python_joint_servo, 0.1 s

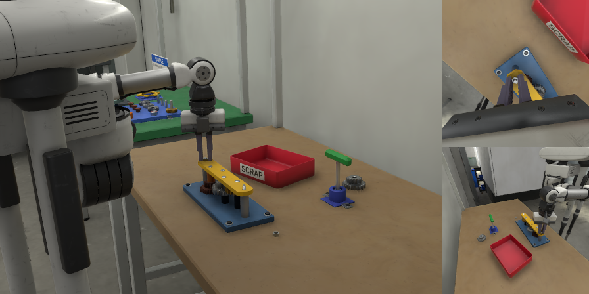R joints -86 100 82 109 78 95 103, 640 234 916, 0 0 -100, 79 -61 0, 12. Torso joints 557. Base. Camera -105 -815 1340, 58 76 -30, 79 -62 -5
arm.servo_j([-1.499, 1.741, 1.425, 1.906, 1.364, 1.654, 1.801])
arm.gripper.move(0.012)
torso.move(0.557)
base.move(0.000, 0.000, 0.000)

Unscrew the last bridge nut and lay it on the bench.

arm.servo_j([-1.504, 1.778, 1.451, 1.904, 1.336, 1.619, 1.322])
arm.gripper.move(0.000)
